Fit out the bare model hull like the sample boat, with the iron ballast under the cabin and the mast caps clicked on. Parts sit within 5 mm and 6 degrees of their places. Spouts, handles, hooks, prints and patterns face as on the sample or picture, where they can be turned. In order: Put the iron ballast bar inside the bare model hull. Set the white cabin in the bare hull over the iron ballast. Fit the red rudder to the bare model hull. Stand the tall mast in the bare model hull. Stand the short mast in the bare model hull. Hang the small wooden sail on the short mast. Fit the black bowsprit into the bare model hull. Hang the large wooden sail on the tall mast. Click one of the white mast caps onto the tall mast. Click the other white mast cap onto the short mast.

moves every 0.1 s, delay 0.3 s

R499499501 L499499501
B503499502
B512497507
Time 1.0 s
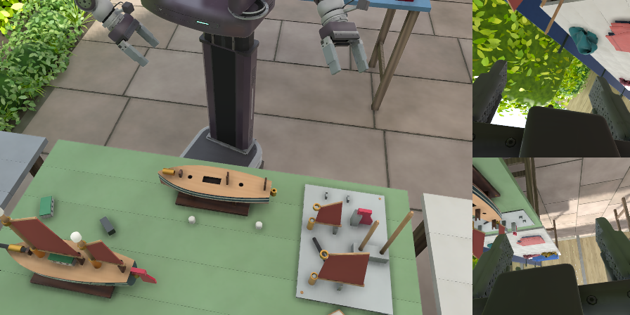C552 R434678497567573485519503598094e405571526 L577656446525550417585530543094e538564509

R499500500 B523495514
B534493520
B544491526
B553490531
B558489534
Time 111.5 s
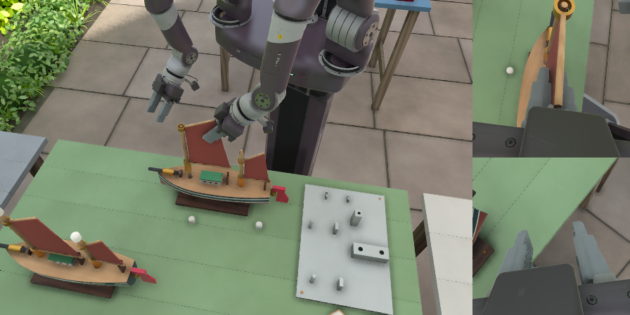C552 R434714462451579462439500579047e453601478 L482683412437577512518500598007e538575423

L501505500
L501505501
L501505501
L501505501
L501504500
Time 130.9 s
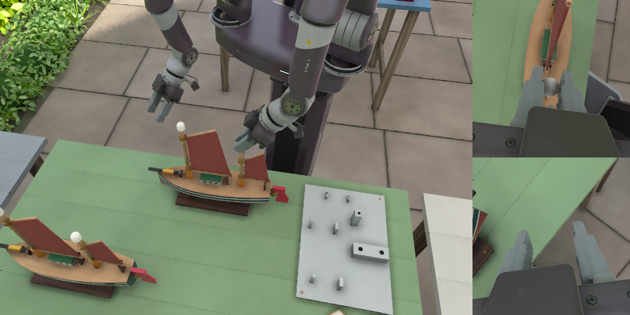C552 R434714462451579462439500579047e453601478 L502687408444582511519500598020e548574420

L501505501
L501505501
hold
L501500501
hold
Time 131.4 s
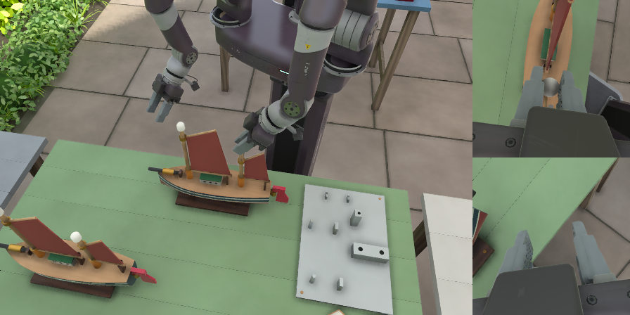C552 R434714462451579462439500579047e453601478 L502689408444582511519500598020e547576419

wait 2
L501501500
L501504500
L501505501
L502505502
L502507502
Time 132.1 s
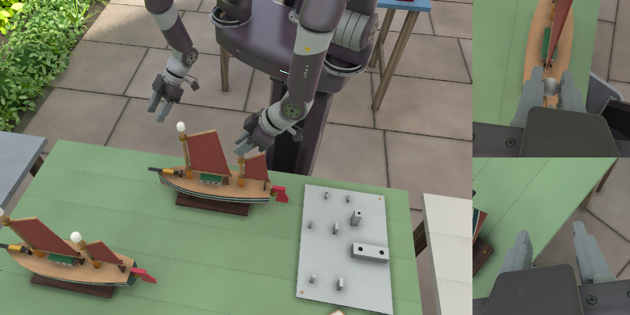C552 R434714462451579462439500579047e453601478 L502690408444582511519500598020e547576419

L502509501
hold
L501504500
hold
hold
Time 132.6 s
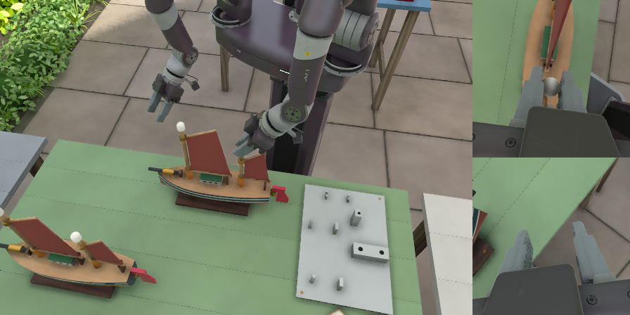C552 R434714463451579462439500579047e453601478 L502693408444582511519500598020e546579417

L501501501
L501499501500500499514
L501498500
hold
L501499501
hold
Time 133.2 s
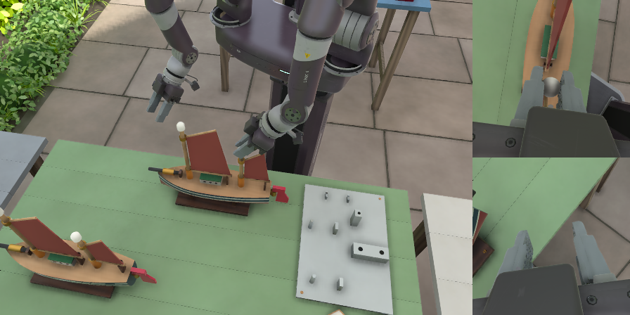C552 R434714462451579462439500579047e453601478 L502693408444582511519500598031e546579417

hold
hold
L506492500
L511484498500499501500
L515479496500496501500
L516478494500492500500
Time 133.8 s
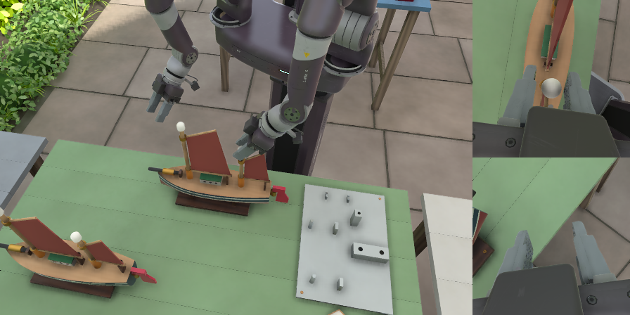C552 R434714462451579462439500579047e453601478 L503692408445583511519500598034e546578417

L513482488500487500500
L510488483500484501500
L507492480500483501500
L506495478500482501500
L506496478500482501500
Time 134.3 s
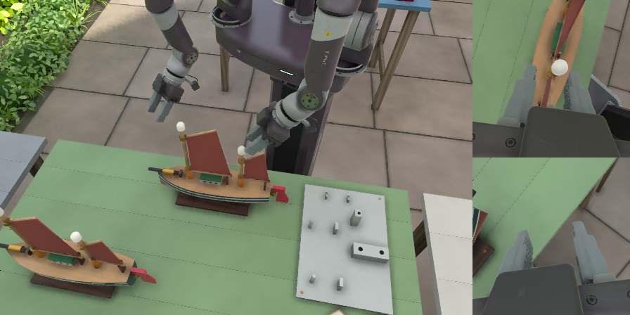C552 R434714462451579462439500579047e453601478 L510682404443582502503500600034e554570422

L506496478500482500500
L506496477499481500500
L506497478499481501500
L506497478499482501500
L506497477499482500500
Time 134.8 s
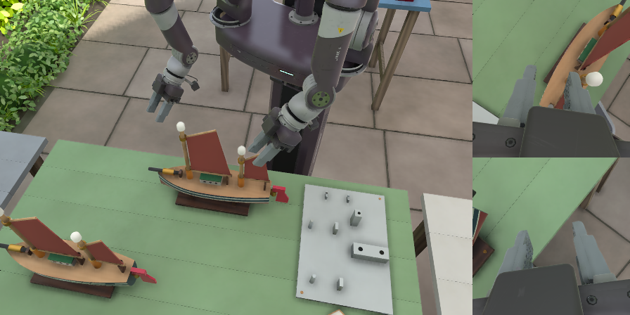C552 R434714462451579462439500579047e453601478 L513680391444581483470500595034e557569424

L506496477499482500500
L506497478499482501500
L506497478499482501500
L506496478499482500500
L507497478499482500500e497504501
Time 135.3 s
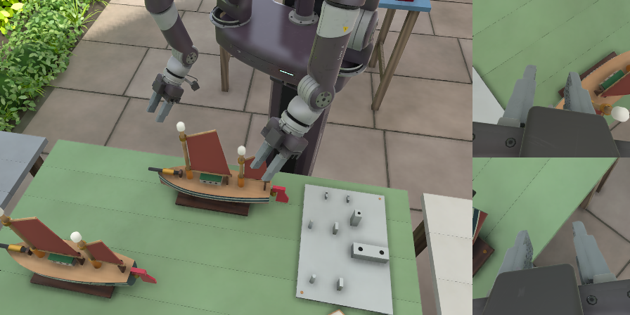C552 R434714462451579462439500579047e453601478 L515679378452580464439500579034e557570426

L507497480499483500500e495503498
L505498485499487500500
L503498490499491500500
L503499496500495500500
hold
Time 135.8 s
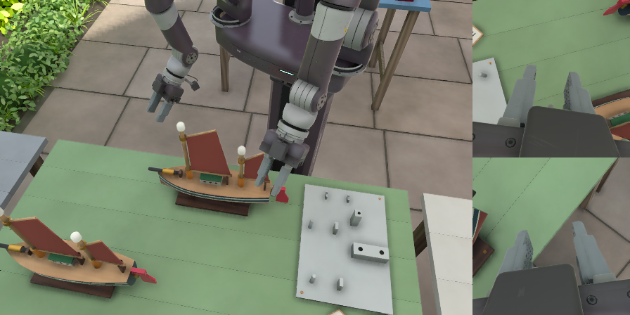C552 R434714462451579462439500579047e453601478 L518678367466579450417500556034e556572427

hold
L501499500
hold
hold
hold
hold
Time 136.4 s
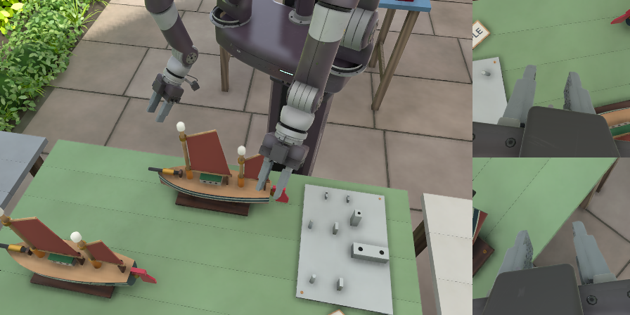C552 R434714462451579462439500579047e453601478 L519678365469579448414500551034e556573427

hold
hold
hold
hold
hold
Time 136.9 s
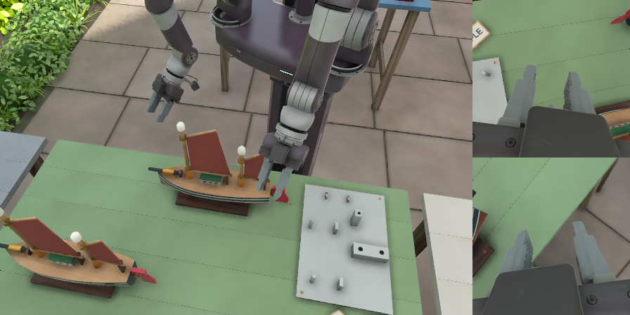C552 R434714462451579462439500579047e453601478 L519678365469579448414500551034e556573427

hold
hold
hold
hold
hold
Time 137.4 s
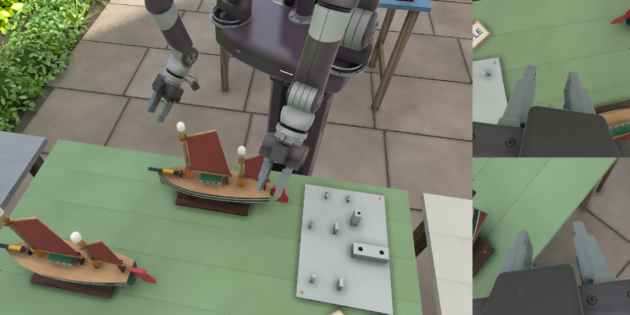C552 R434714462451579462439500579047e453601478 L519678365469579448414500551034e556573427

done
